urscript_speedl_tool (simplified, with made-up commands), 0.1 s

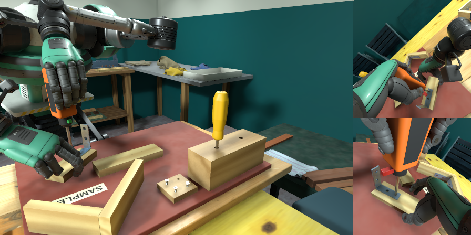R -255 279 447, 14 93 35, 98 -9 -16, 59, tips 15 9 124, 24 83 126, 7 83 125, -10 40 66, -22 39 59. L -257 134 492, 0 100 -2, -50 2 86, 33, tips 26 -25 124, 18 -76 125, 3 -70 125, -12 -66 121, -28 -71 109. Base. Camera 312, 0 33 94, 100 0 0

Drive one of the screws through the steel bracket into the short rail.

right: speedl(in_tool([0.000, 0.000, 0.000, 0.00, 0.00, 0.00]), a=5)
right: rq_move(104)
right: set_thumb([0.000, 0.000, 0.000])
right: set_index([0.000, 0.000, 0.000])
right: set_middle([0.000, 0.000, 0.000])
right: set_ring([0.000, 0.000, 0.000])
right: set_little([0.000, 0.000, 0.000])
left: speedl(in_tool([0.000, -0.004, -0.040, 0.00, 0.00, 0.00]), a=5)
left: rq_move(206)
left: set_thumb([0.000, 0.000, 0.000])
left: set_index([0.000, 0.000, 0.000])
left: set_middle([0.000, 0.000, 0.000])
left: set_ring([0.000, 0.000, 0.000])
left: set_little([0.000, 0.000, 0.000])
set_base([0.000, 0.000, 0.00])
